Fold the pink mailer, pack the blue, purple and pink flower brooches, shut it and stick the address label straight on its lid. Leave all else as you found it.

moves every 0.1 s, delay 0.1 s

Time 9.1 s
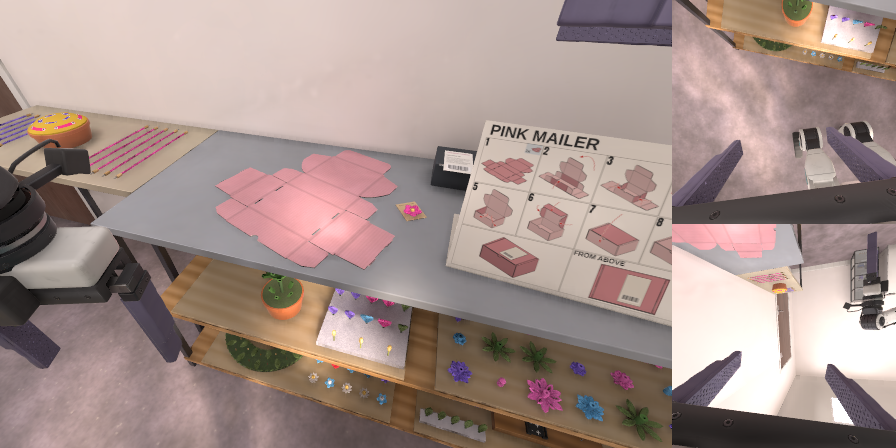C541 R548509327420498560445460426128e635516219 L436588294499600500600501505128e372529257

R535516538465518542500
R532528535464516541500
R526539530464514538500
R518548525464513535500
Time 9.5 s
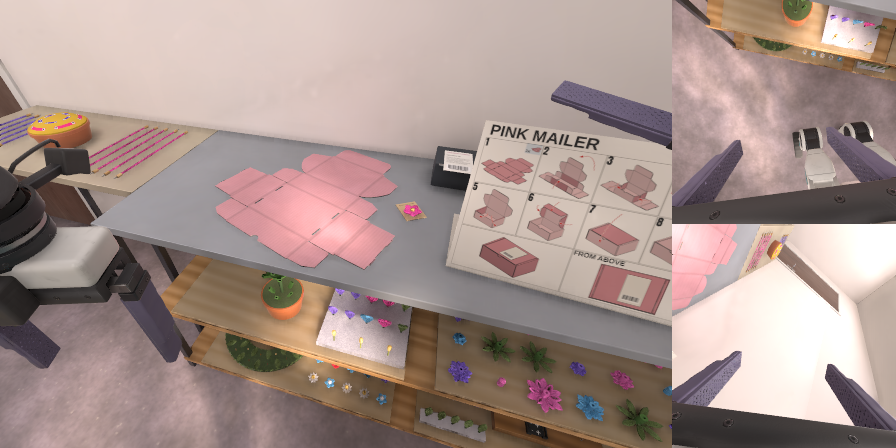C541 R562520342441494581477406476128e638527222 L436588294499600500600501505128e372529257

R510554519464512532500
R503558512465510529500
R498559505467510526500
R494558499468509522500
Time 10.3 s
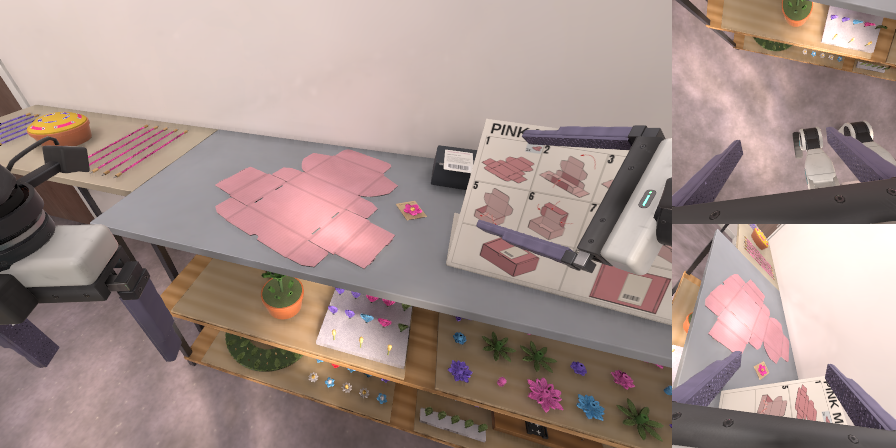C541 R559569343456542579549438561128e639538233 L436587294499600500600501505128e372528257

R490533486481504507500
R492525487485503505500
R494519490489503504500
R496512493493502502500
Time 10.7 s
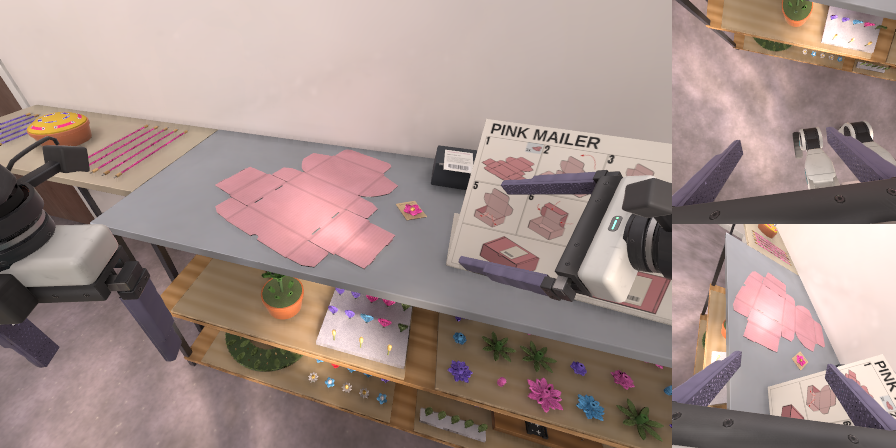C541 R556579339456554572556455569128e638540236 L436587294499600500600501505128e372528257

R498506496
R499502499499500500500
hold
hold
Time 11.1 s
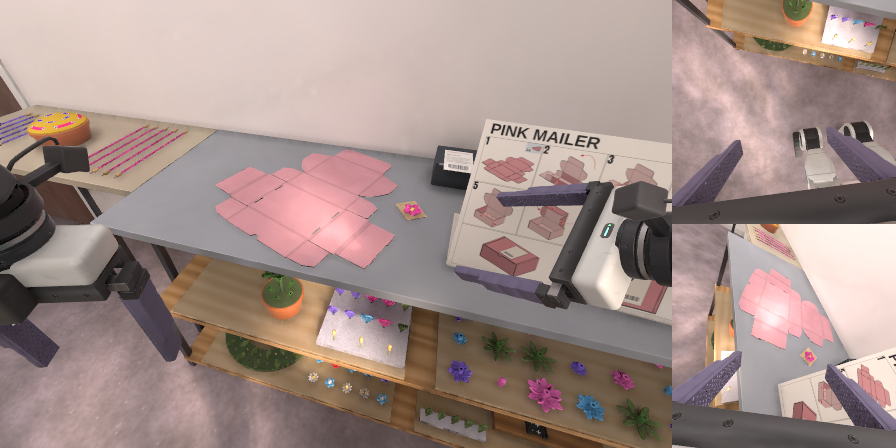C541 R555580337456556570557457570128e638540237 L436587294499600500600501505128e372528257

R501499500
hold
R500500500499501501500
R500501501497502502500
R500501501495503503500
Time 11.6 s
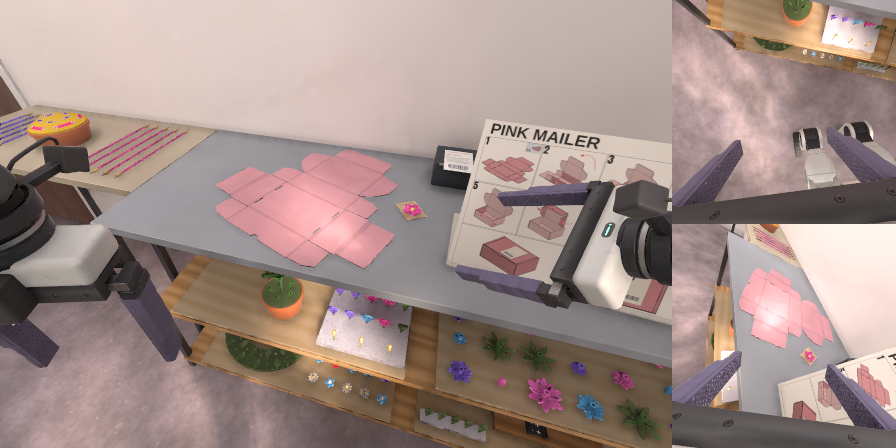C541 R556580337456556570558459570128e638540237 L436587294499600500600501505128e372528257

R500502501494504504500
R500503500491506504500
R499503499489507505500
R498503498487507506500e498499512 Le500500499
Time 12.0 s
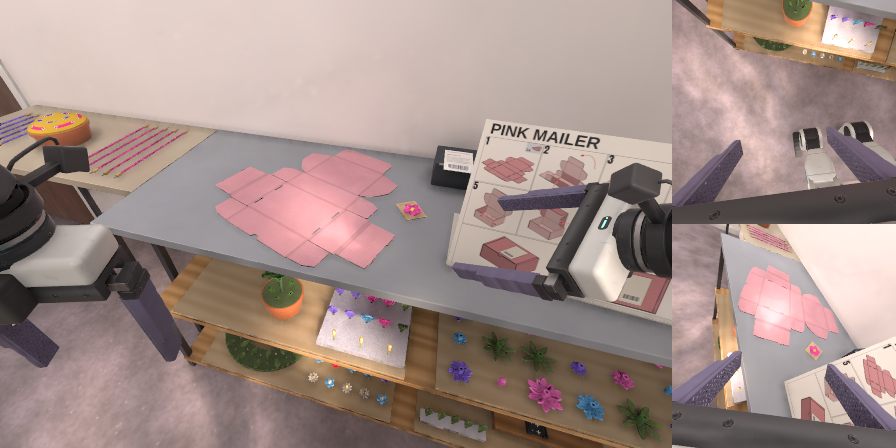C541 R556582338458563566567473569128e638542241 L436587294499600500600501505128e372528257

R497503496486508506500
R497501495485509505500e497496515 Le500501500
R497502492483509505500e497496517
R497500489482509504500e496492517 Le500501500
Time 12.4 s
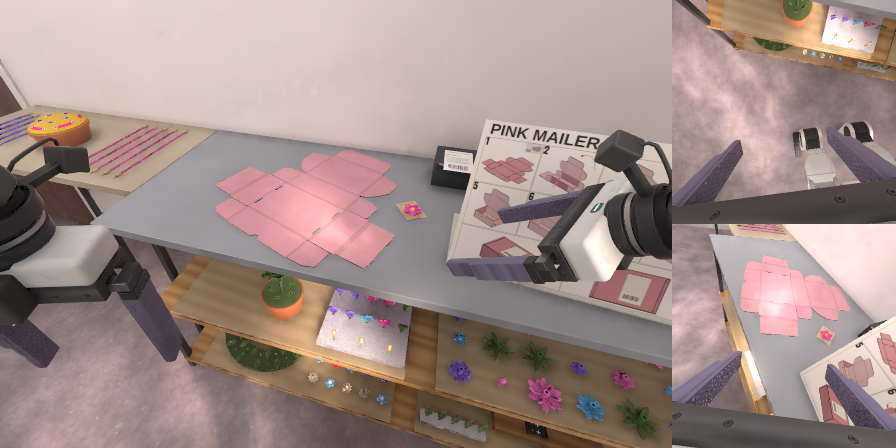C541 R554582336459572557576492565128e636540247 L436587294499600500600501505128e372529257

R498499486481510502500e494489517
R499495484482510500500e494486517
R501494482482510499500e494483515
R504492481482511498500e493483515
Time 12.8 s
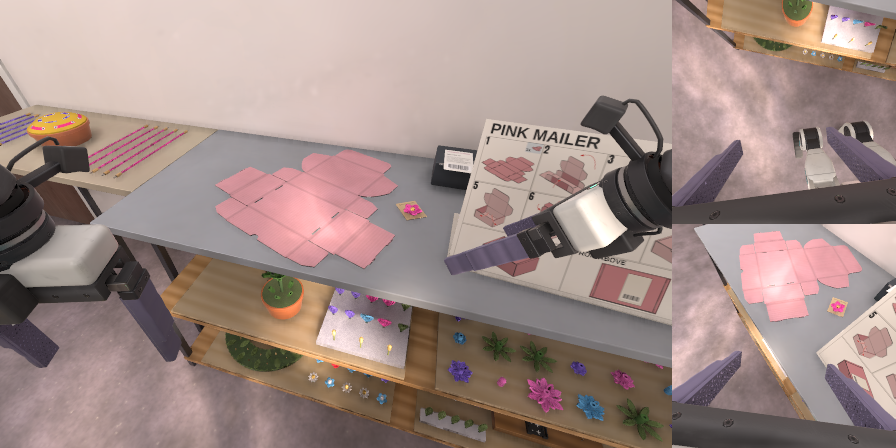C541 R554581329465584541585510552128e634534254 L436587294499600500600501505128e372529257

R506489479483511496500e493481513
R508487478484510495500e493476509
R510485478486510494500e493477507
R511484479487511494500e493478505
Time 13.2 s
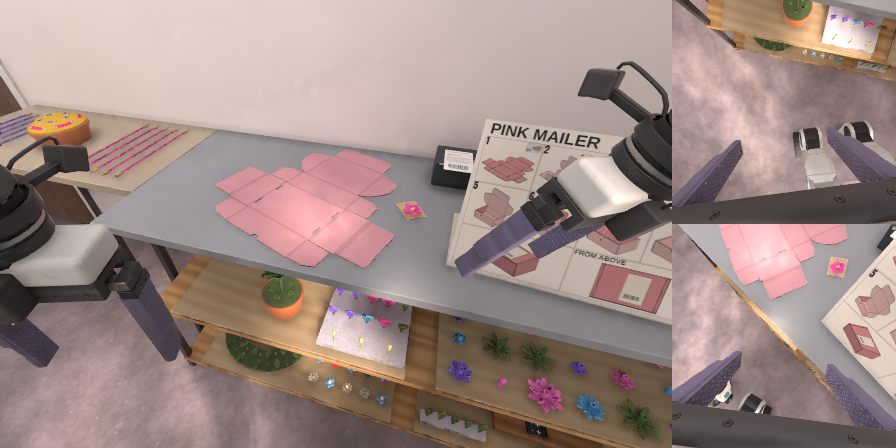C541 R557576320476594523593516533128e631525258 L436587294499600500600501505128e372529257

R512484479488510493500e493477503
R512483480490509493500e494480501
R511484482492508494500e495483499
R510486485493508495500e495485499
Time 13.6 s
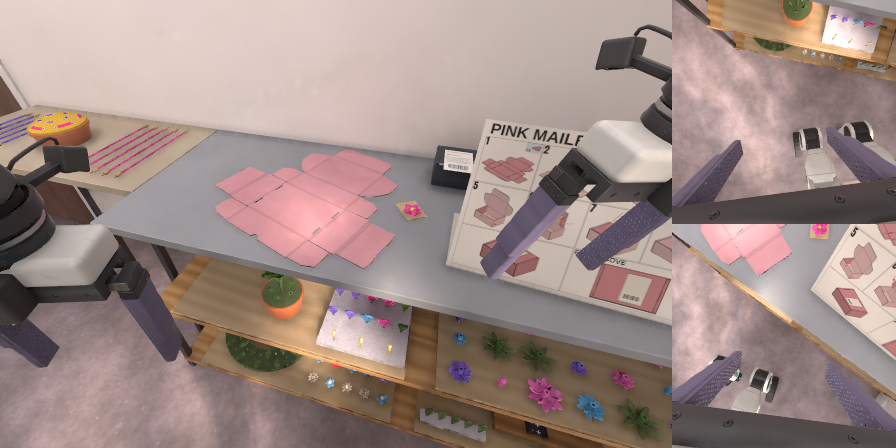C541 R563568310489599509598510515128e628516259 L436587294499600500600501505128e372529257

R508488488494506495500e495485499
R506491490496504496500e496489499
R504494494497503498500e498494499
R503497497
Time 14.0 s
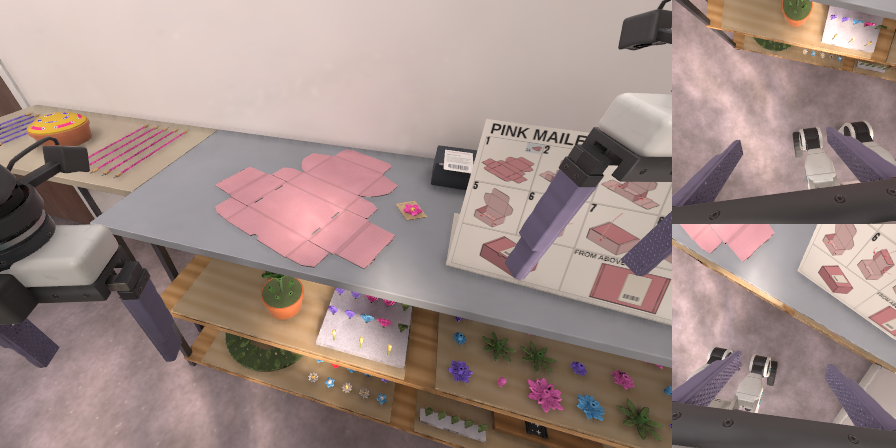C541 R565564306495600504600505507128e627512258 L436587294499600500600501505128e372529257

hold
R500501500500500499500
hold
R500500500500500500500
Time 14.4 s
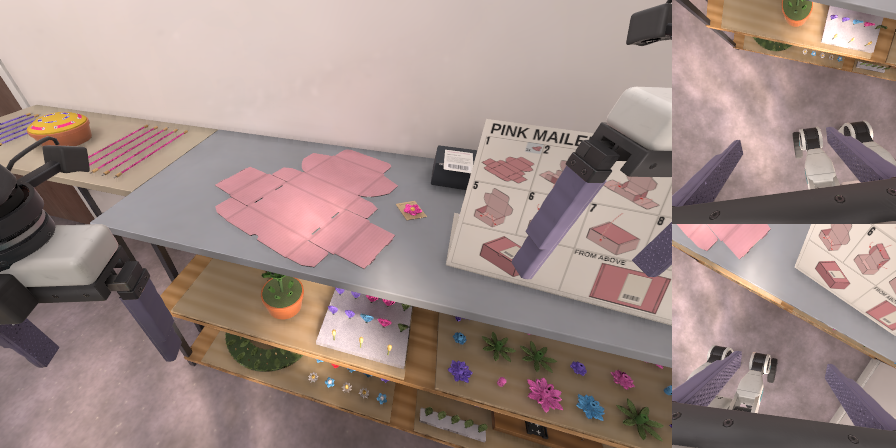C541 R566563305496600503600504506128e627511258 L436587294499600500600501505128e372529257

R500500500 B501500502
B504500507
B510500515
B516500524
